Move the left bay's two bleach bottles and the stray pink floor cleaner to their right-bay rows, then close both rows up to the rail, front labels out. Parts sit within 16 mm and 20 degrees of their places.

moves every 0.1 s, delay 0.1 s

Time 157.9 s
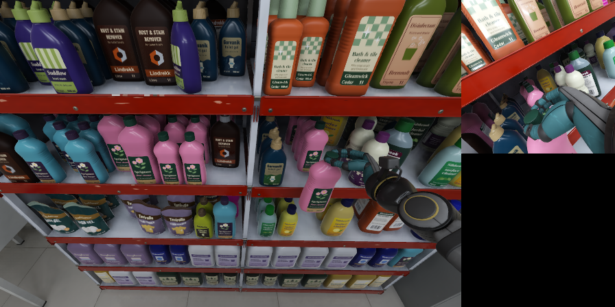C535 R544581354422527556559505580025t513520605i520557606m506558605e578564229 E518534

E387456
E417468
E450481
hold
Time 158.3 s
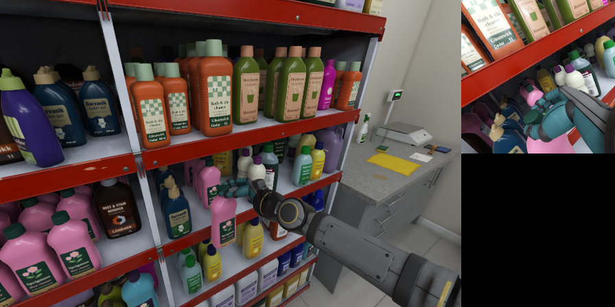C525 R489585361406527520522505597025t513520605i520557606m506558605e571567260 E495525

hold
hold
hold
hold
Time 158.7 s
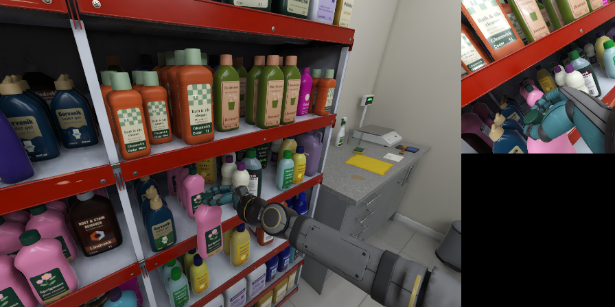C525 R484585360405527517519505598025t513520605i520557606m506558605e569568263 E493524

hold
hold
hold
hold
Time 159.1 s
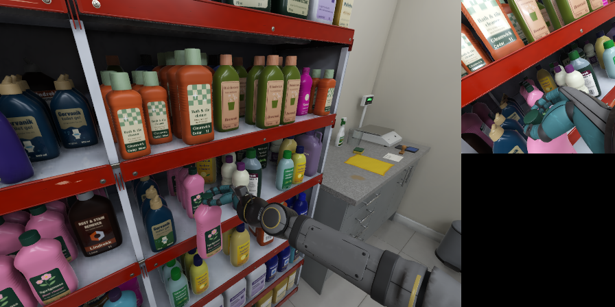C525 R484585360405527517519505598025t513520605i520557606m506558605e569568263 E493524

hold
hold
hold
hold
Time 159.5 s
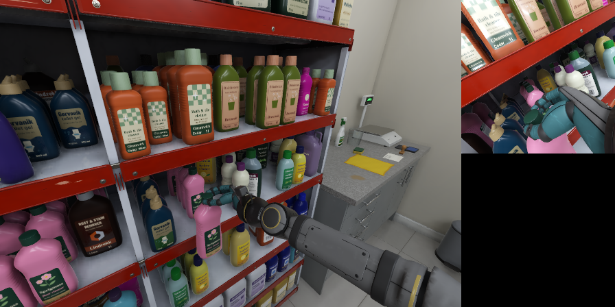C525 R484585360405527517519505598025t513520605i520557606m506558605e569568263 E493524

R500499502
R500498505
R499498510
R498498514
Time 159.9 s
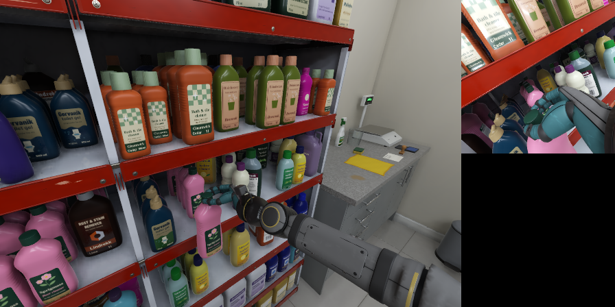C525 R484585362405527517519505598025t513520605i519557606m506557605e569568264 E493524

R496497520500501500500
R495497525
R494497531
R494497535500501500500
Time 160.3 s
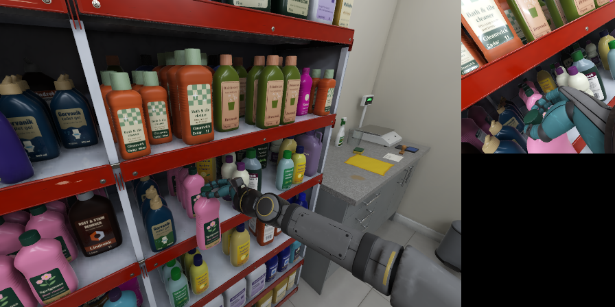C525 R482585371405528517519505598025t513520605i519557606m506557605e566567272 E493524

R494497536500502500500
R494499535
R495501531500502500500
R496502528
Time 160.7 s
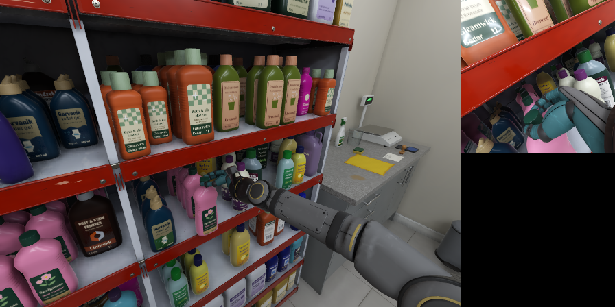C525 R480585383406528518521505598025t513520605i519557606m506558605e561567283 E493524

R497503522
R498503517
R500502511
R500502507500501500500
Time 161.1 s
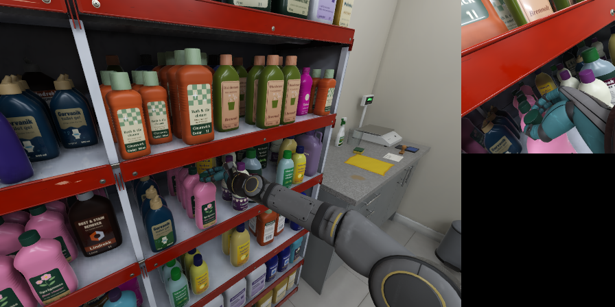C525 R478586390406528519521505598025t513520605i519557606m506558605e559569289 E493524

R501505503
R501507501
R501505499
hold
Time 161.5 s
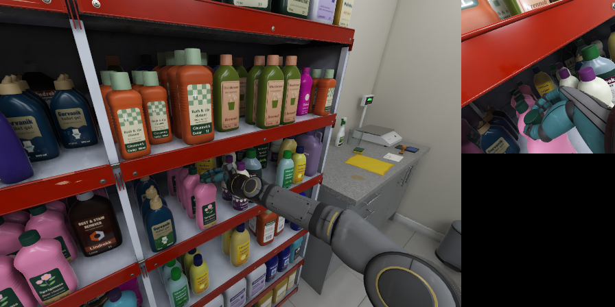C525 R478588391406528520522505597025t513520605i519557606m506557605e559570290 E493524

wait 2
R501501501t502514497i499493498m499494498
Rt501505499i500497499m500498499
Rt500499500i500501500m500501500
Rt500499500
Rt500499500i500502500m500502500
R500500500t500499500i500503500m500503500
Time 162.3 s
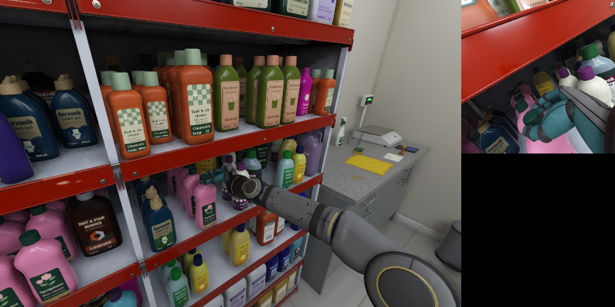C525 R478589391406528520522505597030t514517605i520559606m506560605e559570290 E493524

Rt500495500i500507500m500506500
Rt499491499i500510500m500509500
Rt499491499i500507500m499507500
hold
Rt499500500
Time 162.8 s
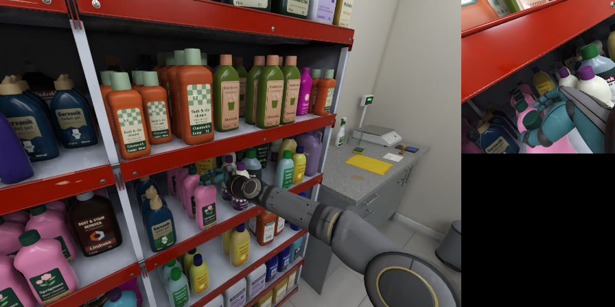C525 R478589391406528520522505597048t512507604i520568606m506568605e559570290 E493524

Rt500502501
R501499500
R506499498501500501500t500502500
R512498495501501502500
R524496488502501503500
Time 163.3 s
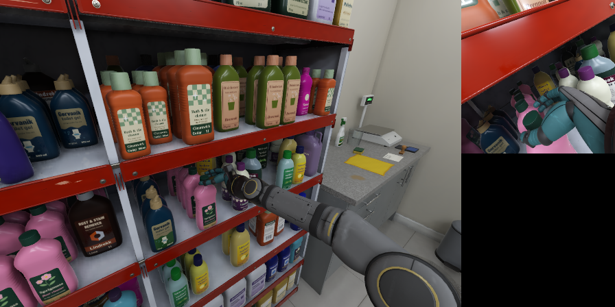C525 R480589391406527520522505597045t512510605i520568606m505568605e561570289 E493524

R534493482503502504500
R545490474504503506500
R550488469504503507500
R552487465504504508500
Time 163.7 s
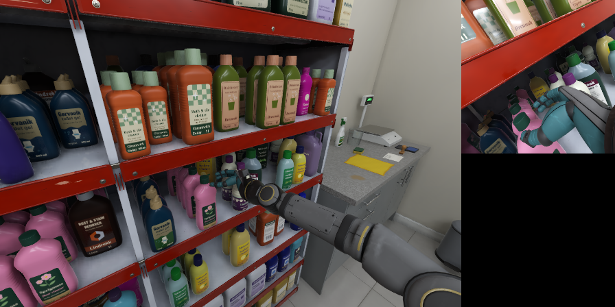C525 R492586384405521524525502597045t512510604i520568606m505568605e574574278 E493524

R552487464504504508500
R552487463504504508500
R551487464504503508500
R546488467503503508500
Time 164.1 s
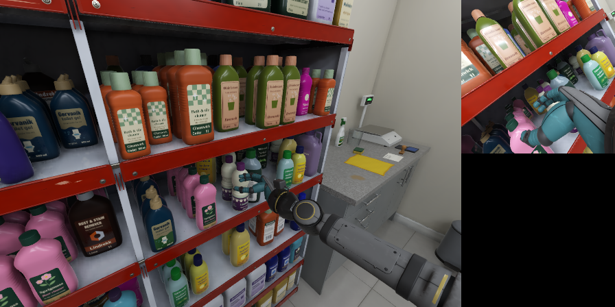C525 R512581370405510531531500595045t512510604i520568606m505568605e586582260 E493524

R540490471502503507500
R530493479502502505500
R519495486501501504500
R510497494
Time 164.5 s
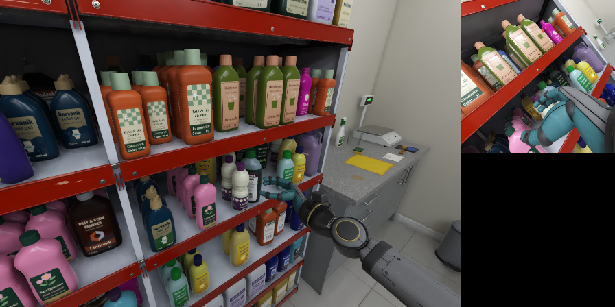C525 R525577361406501535535500594045t512510604i520568606m505568605e589590247 E493524

R503499498
hold
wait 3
R500500502
R501500503
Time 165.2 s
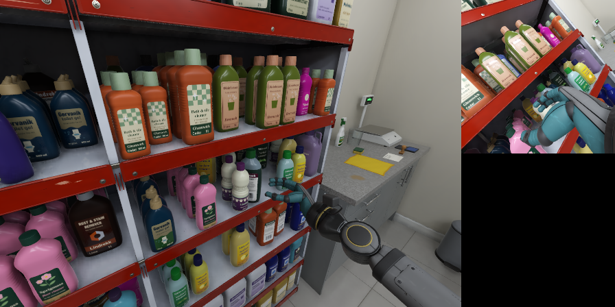C525 R527577359406500535535500594045t512510604i520568606m505568605e589591246 E493524

hold
hold
hold
B501500501
B508502507
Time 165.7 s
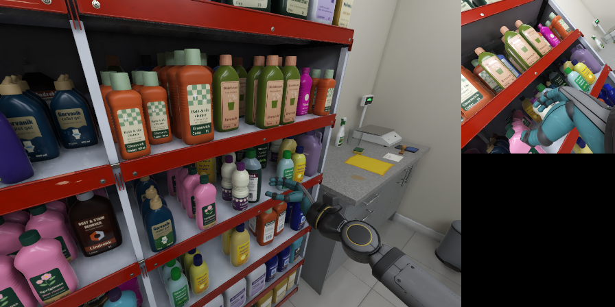C525 R527577360406500535535500594045t512510604i520568606m505568605e590591247 E493524

B520507520
R498502504 B533512533
B544516544
B551519551
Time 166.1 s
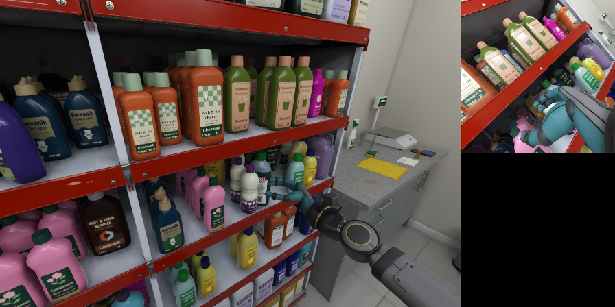C525 R527577360406500535535500594045t512510604i520568606m505568605e588591251 E493524

B554521555
B553520554
B549518550
B540515541
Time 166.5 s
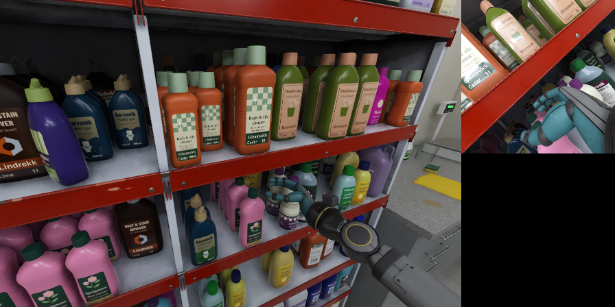C525 R527577360406500535535500594045t512510604i520568606m505568605e589591249 E493524

B529511529
B515505516
hold
hold
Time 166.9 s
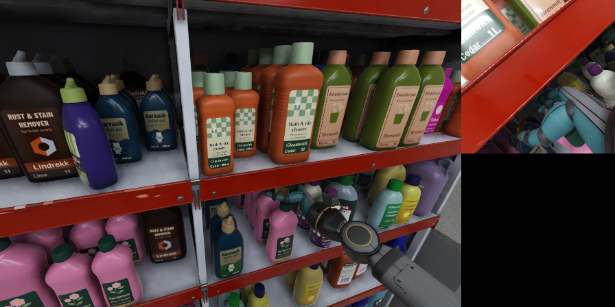C525 R527577359406500535535500594045t512510604i520568606m505568605e590591246 E493524

hold
hold
hold
hold
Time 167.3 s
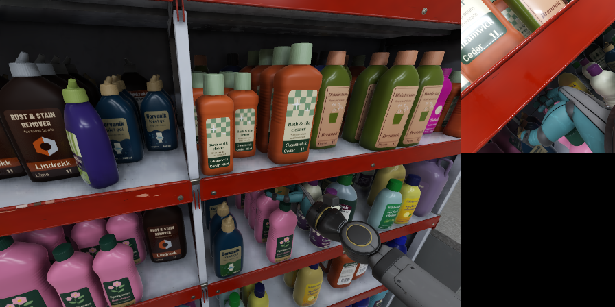C525 R527577360406500535535500594045t512510604i520568606m505568605e590591247 E493524

R501500501m500499500
R504500505500499500500t500502500i500499500
R509501510499497499500t501508499i500496499m500496499
R518505519499494498500t500502500i500499500m500499500
R526509526499491498500t500508499i500496499m500495499
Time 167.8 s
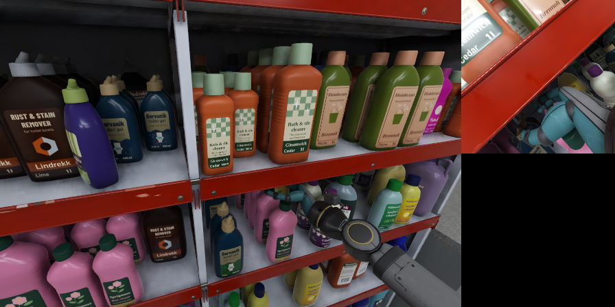C525 R529577362405501532532500595039t513514604i520566605m505566605e591592250 E493524

R528517530498489497500t500498500i501500500m500500501
R524523529498489497500i501500500
R516522522499492498500i500501500m500501500
R510517515499495499500
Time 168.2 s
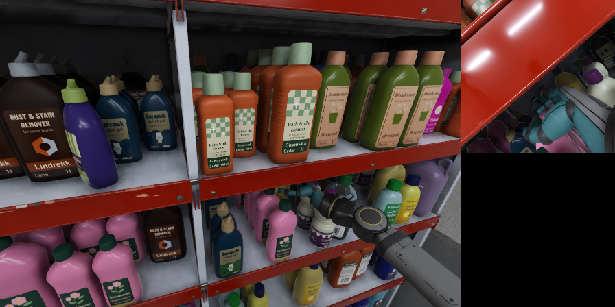C525 R538584371402504519519501598038t513514604i521565605m505565606e596599262 E493524

R505509507
hold
R500500501
hold
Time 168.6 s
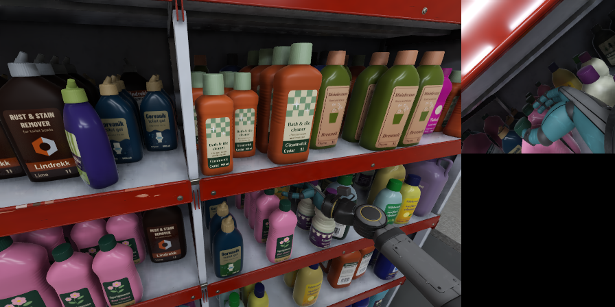C525 R540587374401505516516502599039t513513604i520565605m505565605e596601264 E493524

hold
hold
hold
R499500500
hold
R499499500
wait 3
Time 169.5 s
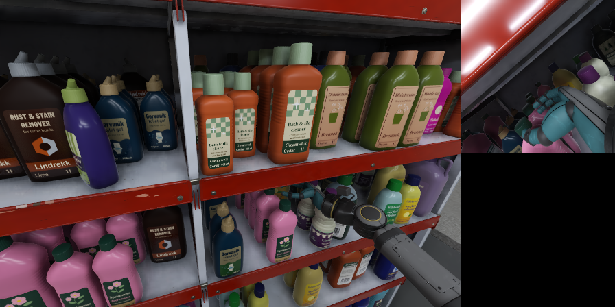C525 R540587373401505516517502599039t513513604i520565605m505565605e596601264 E493524

R496501502500498500500
R491502504500495501500
R483504506500491503500
R477505507500489504500
R478506505500490503500e500509521
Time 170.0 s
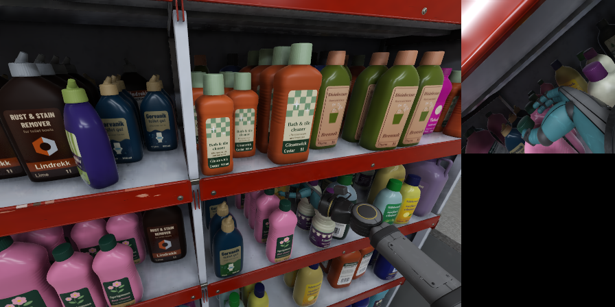C525 R536587374400503509509502600039t513513604i520565605m505565605e597603270 E493524

R484505503500493502500e499504514
R491503501e499500506
Re499499502
hold
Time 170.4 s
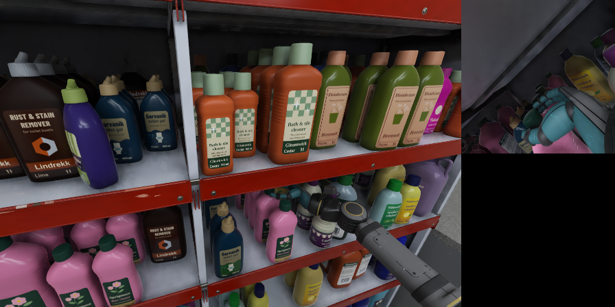C525 R530589375400500501501502600039t513513604i520565605m505565605e596604274 E493524

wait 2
Rt500503500i500498500m500498500
Rt500505500i500495500m500495500
hold
Rt500504500i500496500m500495500
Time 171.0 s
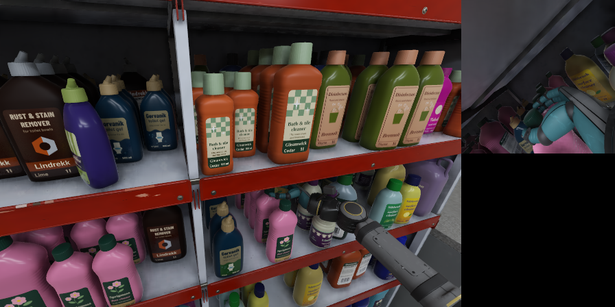C525 R530589375400500501501502600033t513516604i520562605m505562605e596604274 E493524

Rt500503500i500496500m500495500
Rt500503500i500496500
Rt500498500i500496500m500501500
Rt500502500i500499500m500499500
Rt500509498i499497499m500495498
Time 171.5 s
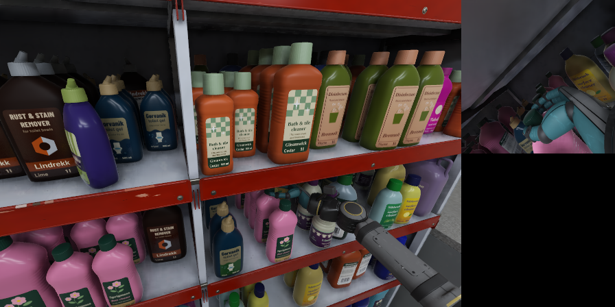C525 R530589375400500501501502600028t513518604i520558605m505559605e596604274 E493524

Rt501517496i499495498m500492497
R499499500t501517496i499493498m500492497
R500496500t501517496i499492498m499491497
R500493500
R501493499t502516496
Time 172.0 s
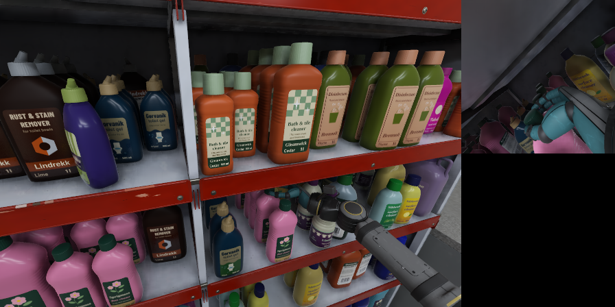C525 R530588375400501501501502600025t511520604i519557605m505558605e596603273 E493524

R501495497
R503497494
R504497492e501497491
R505498490e500495489
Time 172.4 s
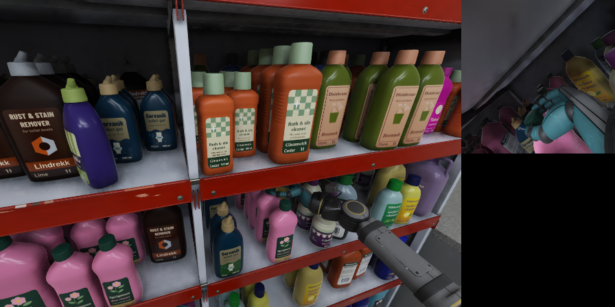C525 R531587373400500501501502600025t511520604i519557605m505558605e596603271 E493524

R504498490t505516496e500495489
R503499492e500497491
R502499495e500499495
R501503498e501502497
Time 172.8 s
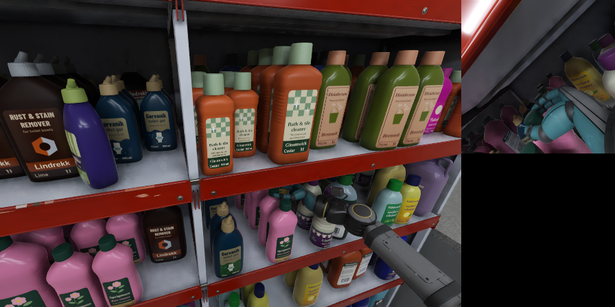C525 R533587370400501501501502600025t512520604i519557605m505557605e596602268 E493524

R501507499e501503500
R500506500e501503500
Re501502500
R500501501500499500500
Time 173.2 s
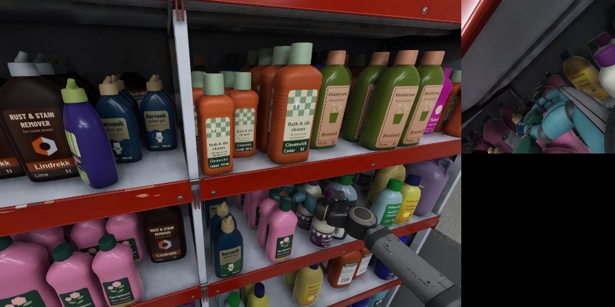C525 R533589370400500501501502600025t513520604i520557605m505557605e597603268 E493524

hold
hold
R500501500t501513497i499495499m500494498
Rt500504500i500498500m500498500
